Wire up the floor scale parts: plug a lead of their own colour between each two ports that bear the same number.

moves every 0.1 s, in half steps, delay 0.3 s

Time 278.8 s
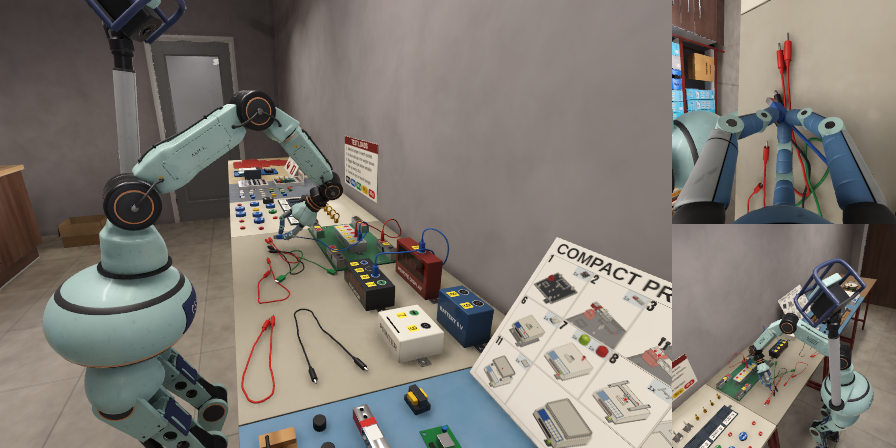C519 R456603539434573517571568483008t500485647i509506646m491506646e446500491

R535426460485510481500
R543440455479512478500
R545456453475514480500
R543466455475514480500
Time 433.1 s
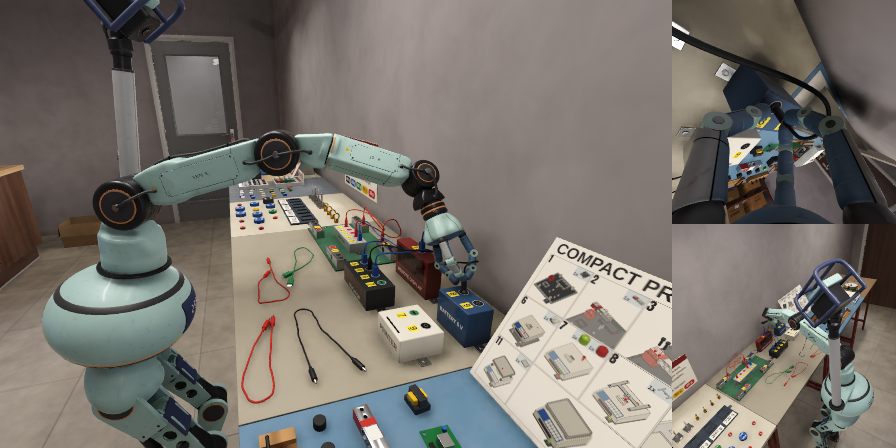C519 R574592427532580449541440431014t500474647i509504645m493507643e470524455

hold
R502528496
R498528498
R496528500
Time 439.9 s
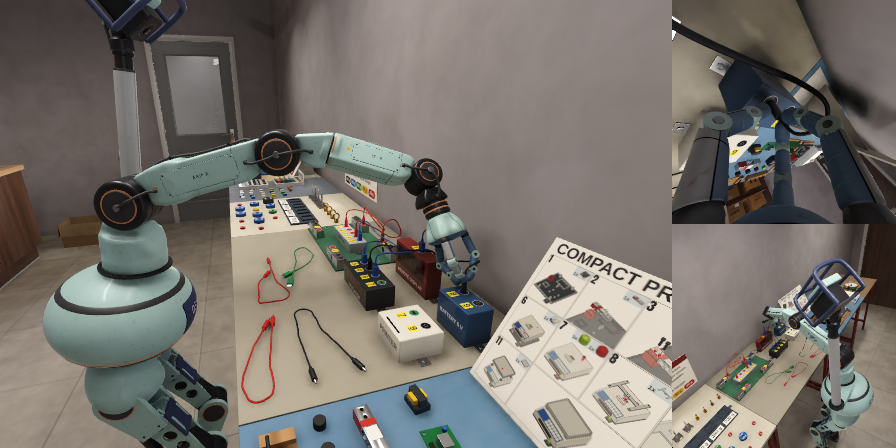C519 R574591424531581449542441431012t500474647i508501645m492502643e470524453

Ri513511500m494503501
R500500500i509507500m501498500
R500498502i505504500
R500494504i502502501
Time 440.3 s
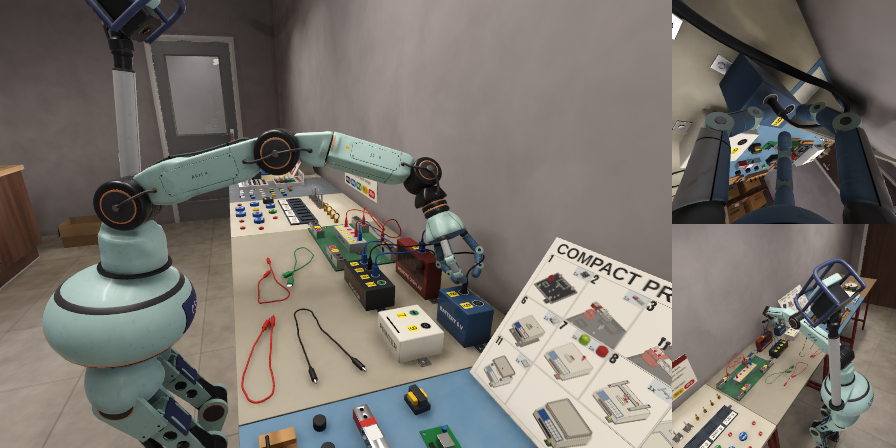C519 R574590424531581449542441431038t500476647i524515646m476515647e469523453

R498488504i500500501
R492478505500498502500i499499501
R479466509498496504500i498498501
R467464508491488511500i498499501
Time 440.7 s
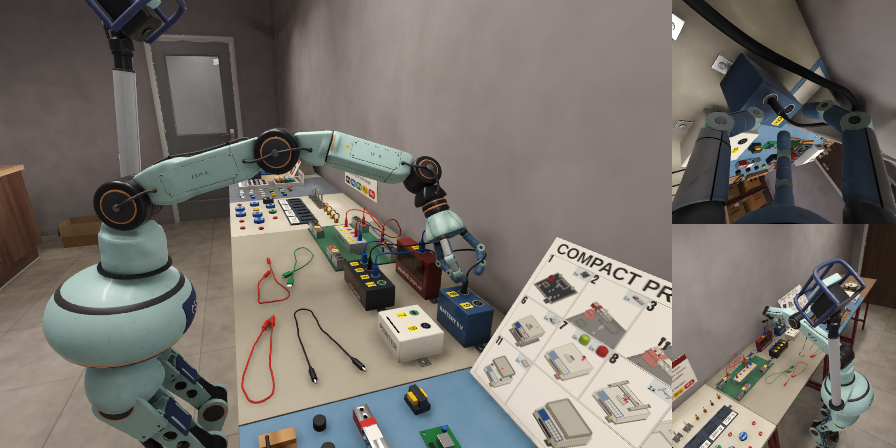C519 R574589425531581449542441431037t500476647i526517646m479512647e469522454

R458468503483476519500i498499500
R452478499476468524500i497500500
R454486495474466526500i496500499
R458496493474466528500i497499499
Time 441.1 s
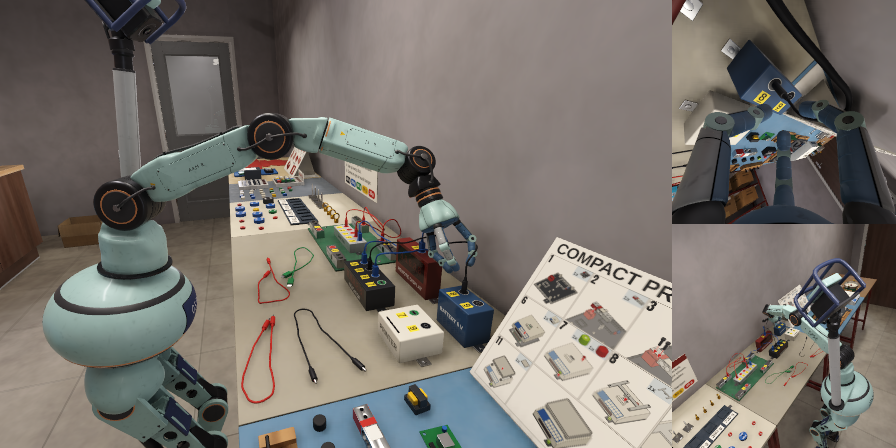C519 R567582426529579447553440440035t500476647i525513648m479512647e465511455

R463500491476466528500
R465500491476464528500i499499500
R463502491476464528500i499499500
R463504491476464528500
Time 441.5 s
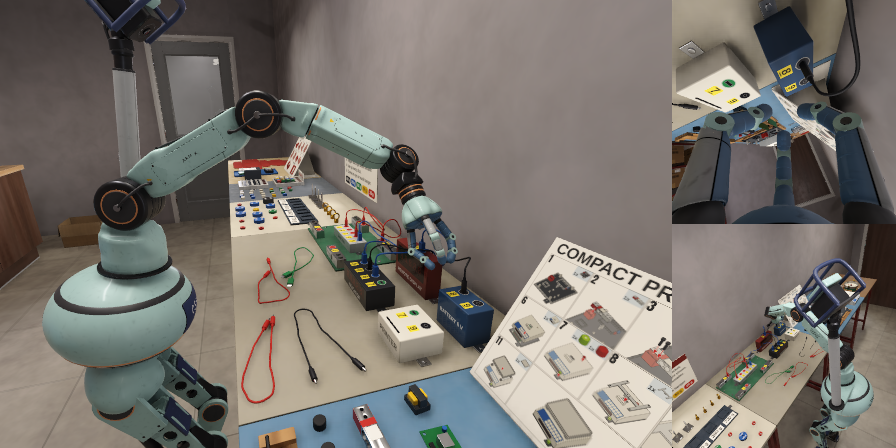C519 R558580424529574440577445469033t500476647i522513647m479512647e459501456

R465504491476464528500
R467504492478466528500
R467506492478466528500
R467506490478464528500
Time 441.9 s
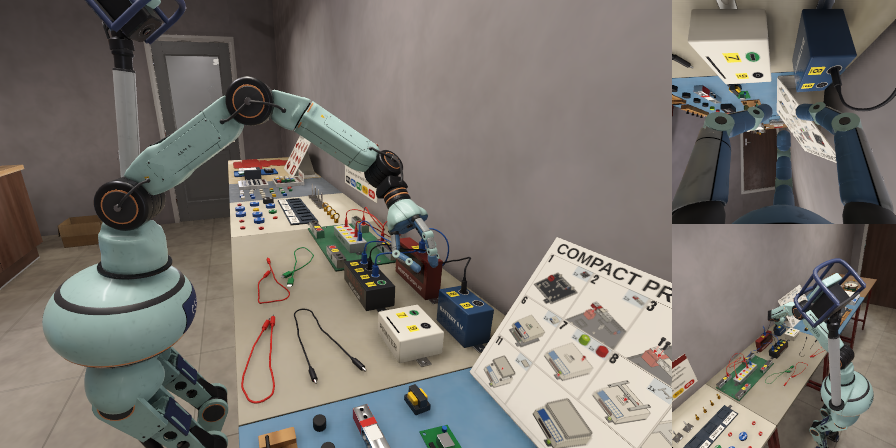C519 R549580421532568434593463507032t500476647i521512647m479512647e454494457

R465508489478464530500
R465506489478466530500
R467508490480466531500
R469508488480464531500
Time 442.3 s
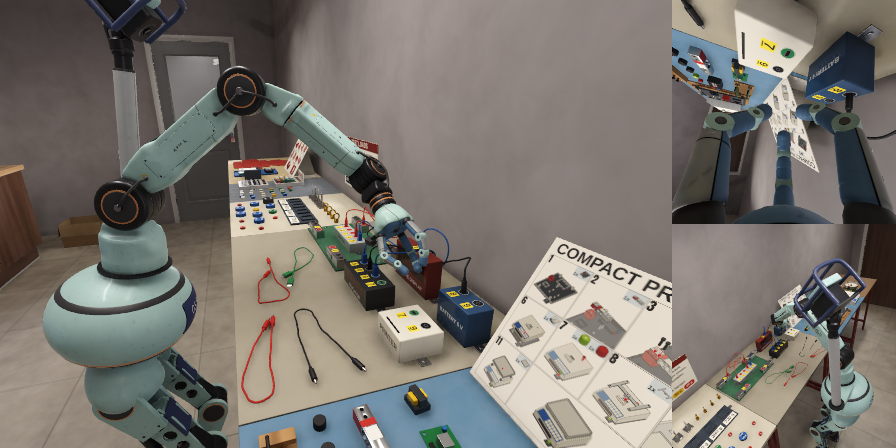C519 R543581419535565433593484534032t500476647i521512647m479512647e450489457

R469510488478464530500
R469510488480466529500
R467510488480464531500
R465510487480464531500
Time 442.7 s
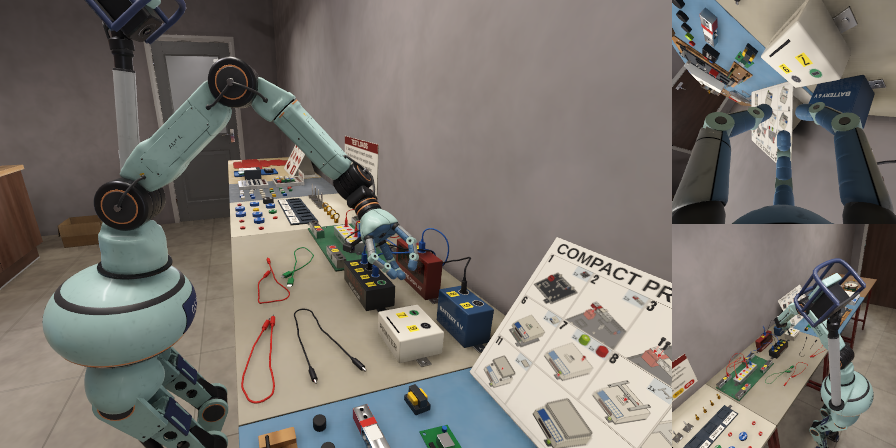C519 R536583417539562432580513558032t500476647i521512647m479512647e447486456

R465512487480466531500
R465512487482466531500
R465514485482464531500
R465516483482464531500
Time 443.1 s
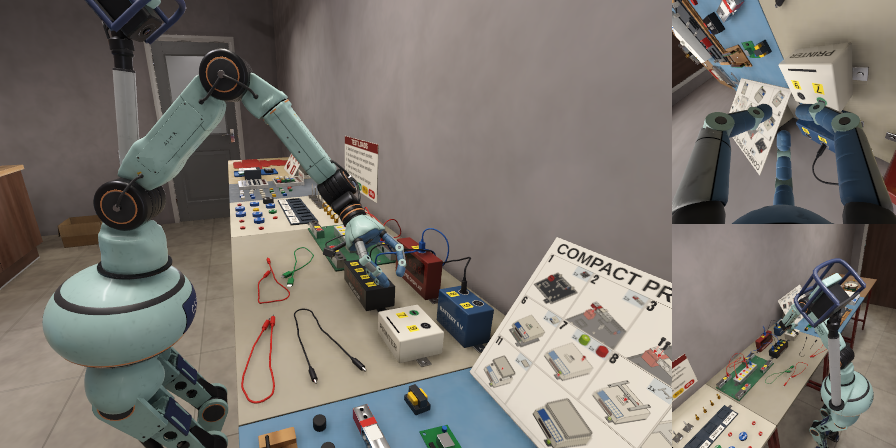C519 R528586414543561434556539573032t500476647i521512647m479512647e444482454

R463516483482466533500
R463518485482466533500
R463520483482464531500
R463522483484464531500
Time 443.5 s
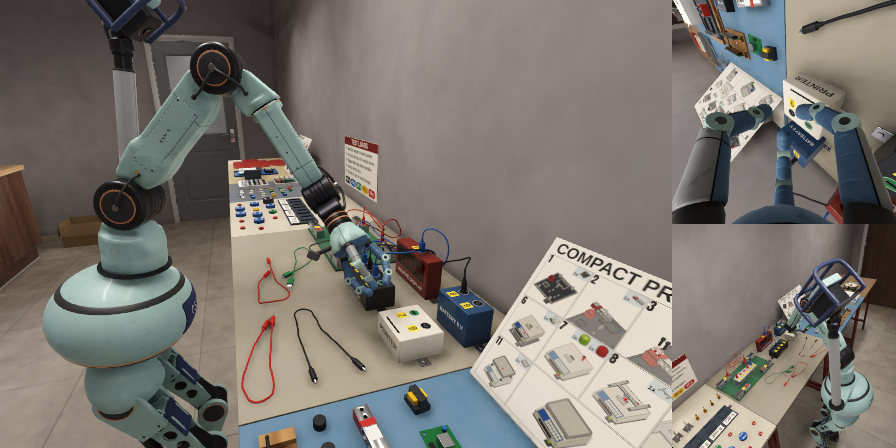C519 R521589410546563437523560577032t500476647i521512647m479512647e440479452

R461524481484466533500
R459532479483466535500
R458544475485466535500
R464550475490474529500
